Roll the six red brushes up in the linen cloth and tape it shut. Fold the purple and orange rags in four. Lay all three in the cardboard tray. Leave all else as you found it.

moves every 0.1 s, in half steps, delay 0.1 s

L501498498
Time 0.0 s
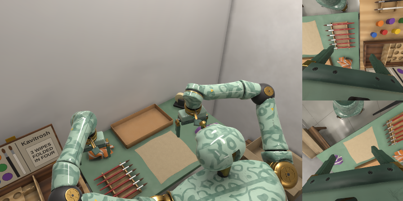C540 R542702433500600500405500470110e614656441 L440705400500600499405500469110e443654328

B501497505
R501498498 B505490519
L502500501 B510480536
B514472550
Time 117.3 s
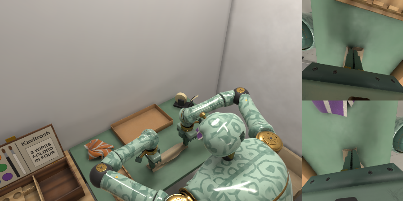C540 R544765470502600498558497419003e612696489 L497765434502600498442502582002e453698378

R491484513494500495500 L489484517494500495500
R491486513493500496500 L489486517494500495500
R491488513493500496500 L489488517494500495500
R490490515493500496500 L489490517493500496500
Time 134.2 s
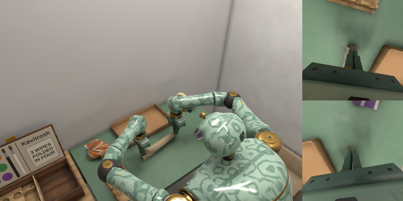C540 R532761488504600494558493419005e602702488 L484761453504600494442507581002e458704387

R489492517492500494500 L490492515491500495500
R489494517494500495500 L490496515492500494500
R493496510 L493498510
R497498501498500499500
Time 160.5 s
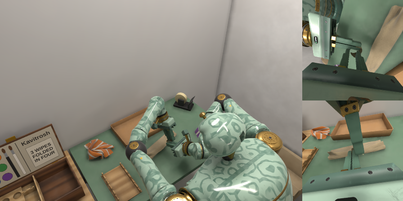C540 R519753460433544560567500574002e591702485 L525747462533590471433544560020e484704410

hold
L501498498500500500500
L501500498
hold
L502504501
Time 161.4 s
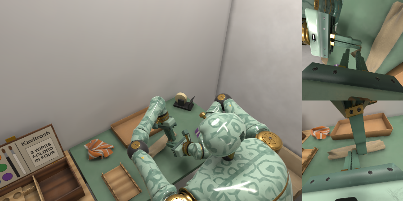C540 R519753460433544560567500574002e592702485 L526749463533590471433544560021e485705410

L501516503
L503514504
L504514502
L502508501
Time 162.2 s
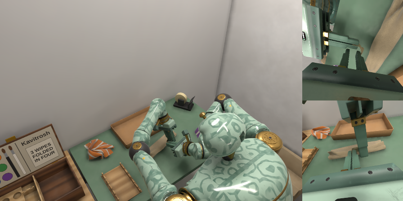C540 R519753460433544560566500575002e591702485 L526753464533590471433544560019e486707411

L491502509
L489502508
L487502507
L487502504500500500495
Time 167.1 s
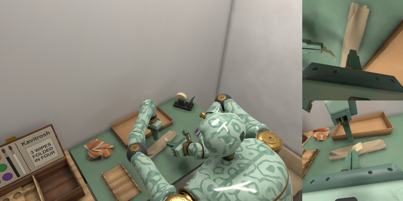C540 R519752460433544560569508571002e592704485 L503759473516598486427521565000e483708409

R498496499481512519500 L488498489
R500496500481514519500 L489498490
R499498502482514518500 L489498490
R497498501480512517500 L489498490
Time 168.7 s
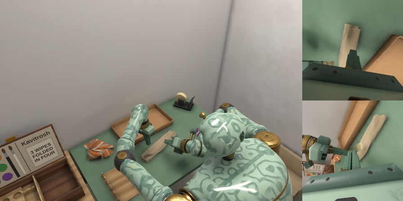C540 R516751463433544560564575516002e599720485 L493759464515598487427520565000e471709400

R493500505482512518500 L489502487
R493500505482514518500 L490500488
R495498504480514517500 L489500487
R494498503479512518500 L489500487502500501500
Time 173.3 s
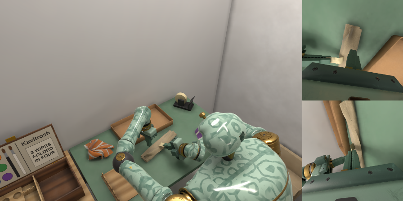C540 R516760462434546559534589469002e603735481 L496760465511599490426515565000e471710400

R505506496 L528500512
R505504496 L528500510503500504500
R504504497 L527502509
R502506496 L523502508504500502500
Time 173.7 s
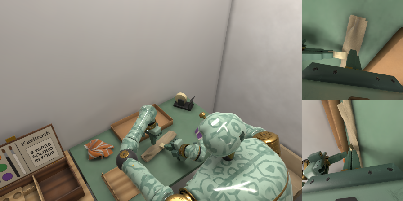C540 R516761462434547559535589469002e604736480 L502761467509599492426512566000e474710403

R502506496 L523504508
R502504496 L521504507501500503500
R503504499 L523504508503500504500
R503504499 L521502507
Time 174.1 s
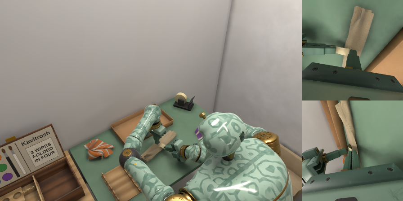C540 R517762461434547559535588469002e604737480 L507762469507599493425510566000e477710405

L514502503
L504500500
hold
hold
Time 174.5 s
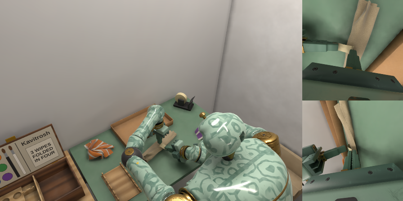C540 R517763461434547559535588469002e604737480 L509762470507600494425509566000e478710406

R500498500498500499500 L505502496501500503500
L510508494503500504500
R500500500 L510510494504500505500
R500502500498500499500 L507510495
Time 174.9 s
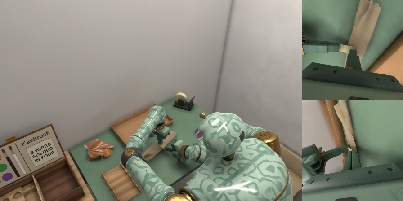C540 R517763461434547559535588469002e604737480 L511764469504600496425506566000e477711405

L503510495
R500500500499500497500 L501512498
R498502499 L500512500
R498502499498500499500 L500510500
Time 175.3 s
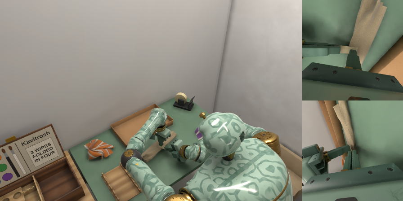C540 R516764462435549558537587468002e604736480 L511766469504600496425506566000e477713405

R500502500 L498510499
R499502502 L497510501
R499502502 L497510501
R499502502498500499500 L497514501
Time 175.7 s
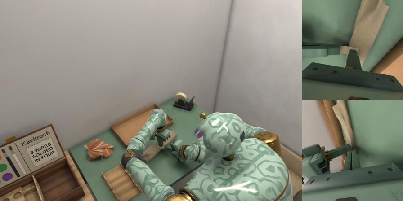C540 R516764462435549558537587467002e604736480 L511768469504600496425506566000e478714405

L500506500
R501498498
L500502500
hold
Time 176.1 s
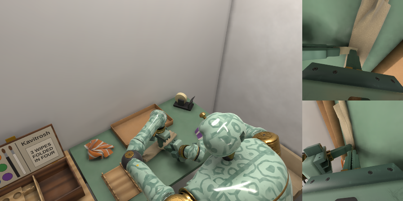C540 R516764462435550557537587467002e604736480 L511769469504600496425506566000e478715405

hold
hold
hold
hold
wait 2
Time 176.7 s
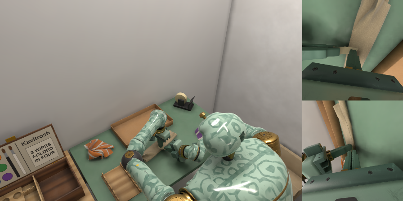C540 R516764462435550557537587467002e604736480 L511769469504600496425506566000e478715405

hold
L500504500
hold
hold
hold
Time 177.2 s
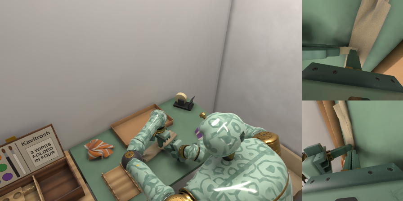C540 R516764462435550557537587467002e604736480 L511769469504600496425506566000e478715405

hold
hold
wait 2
R501498498500500500510
R501498498500500500508
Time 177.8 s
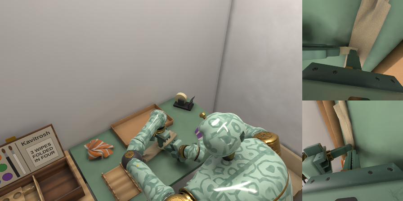C540 R516764462435550558537587467002e604736480 L511769469504600496425506566000e478715405

hold
hold
R500500500500500500507
hold
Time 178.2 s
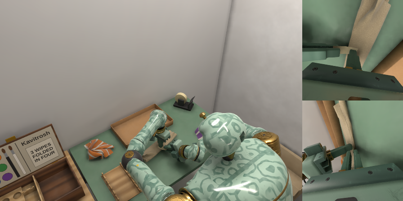C540 R516764462435550557537587467016e604736480 L511769469504600496425506566000e478715405

hold
L500504500
R504496497500500500503
R508492493
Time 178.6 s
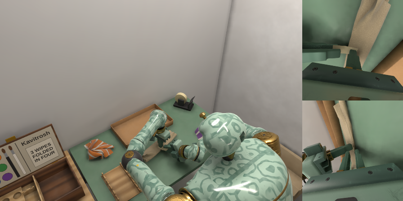C540 R516764462435550558537587467019e604736480 L511769469504600496425506566000e478715405

R513490489
R515490488
R515490488500500500505
R514490490e500500500
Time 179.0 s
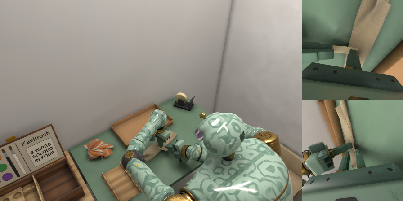C540 R519762459435550557537587467024e605738480 L511769469504600496425506566000e478715405

R509492491
hold
hold
hold
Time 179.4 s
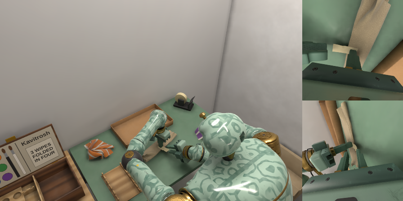C540 R520761458435550557537587467024e605737480 L511769469504600496425506566000e478715405

hold
hold
R503496499500500500503 L500496500
R506494497500500500505 L500490500
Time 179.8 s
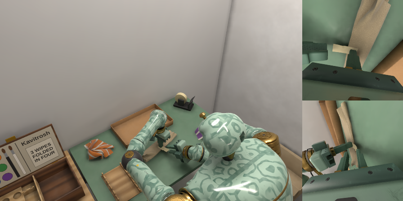C540 R521761458435550557537587467027e605737480 L510769469504600496425506566000e478715405

R507492495 L500484500
R507490495500500500503 L499480497502500501510
R507490495 L494482495
R507492495500500500504 L487482491500500500527
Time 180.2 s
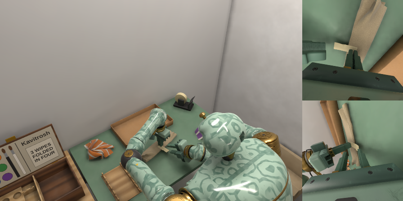C540 R522759457435550557537587466032e605738480 L510766469504600497425505566010e477713405

R507490495 L478482486
R507488495500500500504 L473484482502500501520
R507488495 L470486480501500503500
R506490497 L472486481
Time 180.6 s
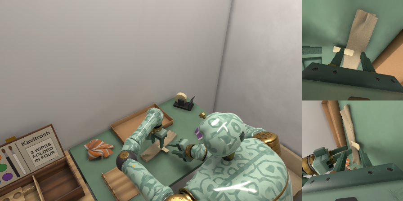C540 R524757456435550557537587466040e606738480 L504762465503600498425504566050e471711401

R504494497 L483490489
hold
hold
hold
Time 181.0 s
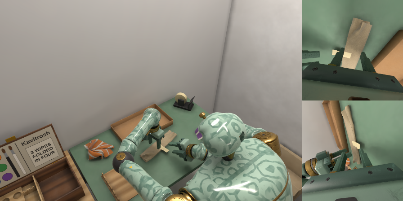C540 R524756456435550557537587466040e606738480 L502761464503600497425504566050e470710400

L495504497502500501515
L489510494504500502530
L488514494503500504500
L489514494503500504500
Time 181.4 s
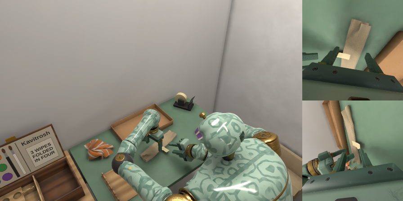C540 R524756456435550557537587466040e606738480 L500763463501600499425502566080e468711398

L494516495
L497520496
L498522499
L500524500502500501503
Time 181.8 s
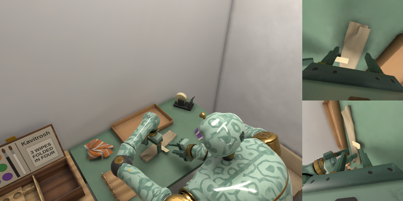C540 R524756456435550557537587466040e606738480 L499767463500600499425501566080e468714397

L501524498
L501522498
L500514500
hold
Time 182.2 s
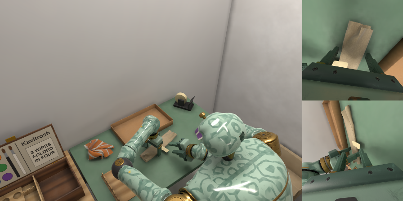C540 R524756456435550557537587466040e606738480 L499772463500600500425500566083e468717397

hold
L501498498500500500492
hold
hold
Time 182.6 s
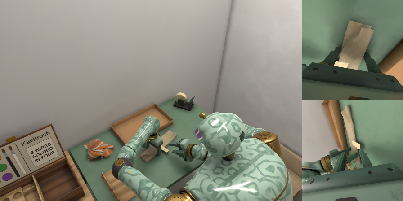C540 R524756456435550557537587466040e606738480 L499772463500600500425500566075e468717397

L500498500500500500493
hold
hold
L501500498500500500493
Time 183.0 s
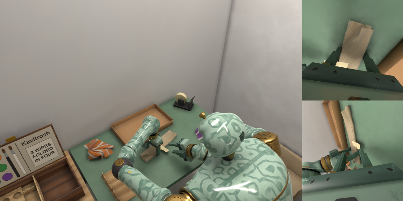C540 R524756456435550557537587466040e606738480 L499772463500600500425500566068e468717397

hold
hold
hold
L500498500500500500490
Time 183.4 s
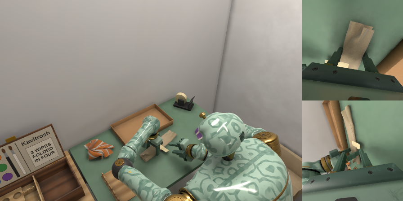C540 R524756456435550557537587466040e606738480 L499772463500600500425500566061e468717397

L500498500500500500490
L501498498500500500503
L501500498500500500495
hold
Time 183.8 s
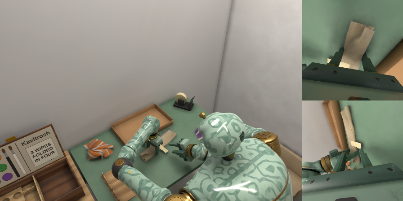C540 R524756456435550557537587466040e606738480 L499772463500600500425500566053e468717397

hold
hold
L503498499500500500492
hold
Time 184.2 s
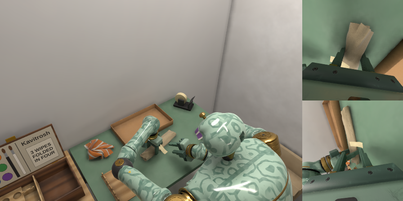C540 R524756456435550557537587466040e606738480 L499772463500600500425500566039e468717397

L500500500
L500500500500500500494
hold
hold
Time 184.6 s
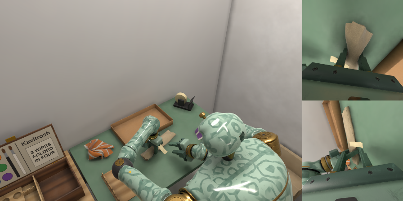C540 R524756456435550557537587466040e606738480 L499772463500600500425500566033e468717397

hold
hold
hold
hold
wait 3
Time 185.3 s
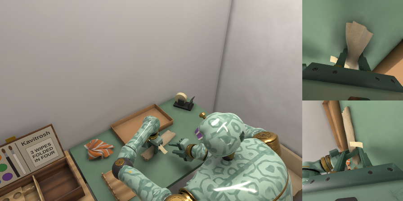C540 R524756456435550557537587466040e606738480 L499772463500600500425500566033e468717397

hold
hold
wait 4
L501498498500500500497
L501498498500500500506
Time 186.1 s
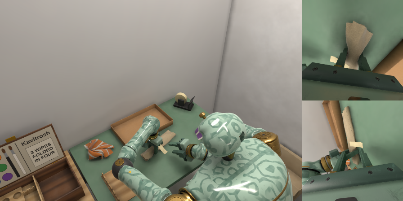C540 R524756456435550557537587466040e606738480 L499772463500600500425500566031e468717397

L500498500502500501509
L500500500502500501496
hold
hold
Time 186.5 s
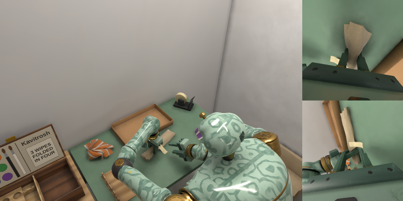C540 R524756456435550557537587466040e606738480 L499772463500600500425500566026e468717397

hold
L498498499500500500495
hold
hold
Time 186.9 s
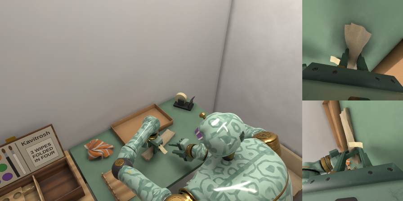C540 R524756456435550557537587466040e606738480 L499772463500600500425500567023e468717397

L501500498
L501500498500500500490
L501500498500500500490
hold
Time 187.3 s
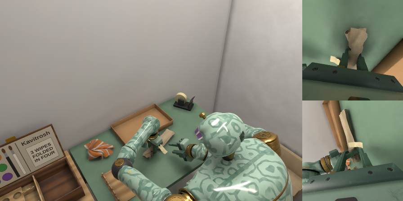C540 R524756456435550557537587466040e606738480 L499771463500600501425500567021e468717396

hold
hold
L500500500
hold
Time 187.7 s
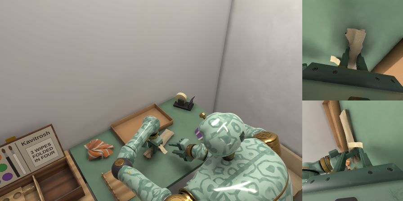C540 R524756456435550557537587466040e606739480 L499771463500600500425500566021e468717396

hold
hold
hold
hold
hold
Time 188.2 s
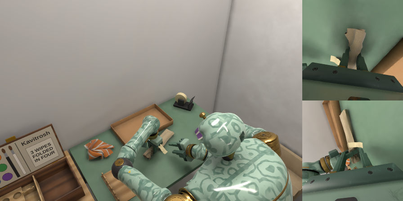C540 R524756456435550557537587466040e606738480 L499771463500600500425500566021e468717397

hold
hold
hold
hold
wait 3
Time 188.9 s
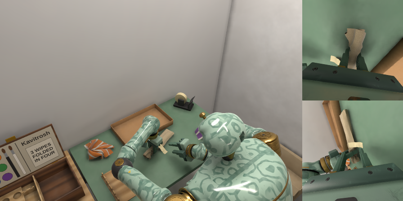C540 R524756456435550557537587466040e606738480 L499771463500600500425500566021e468717397

hold
hold
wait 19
L501500498500500500509
L501500498500500500507
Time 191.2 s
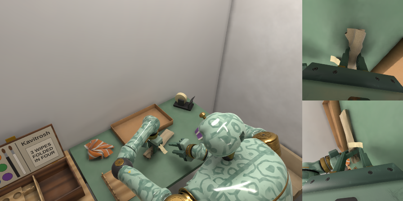C540 R524756456435550557537587466040e606738480 L499771463500600500425500567021e468717396

L501500498500500500505
L501500498500500500504
hold
L501502498
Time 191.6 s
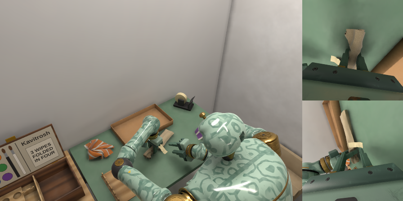C540 R524756456435550557537587466040e606738480 L499771463500600500425500567021e468717396

hold
hold
hold
hold
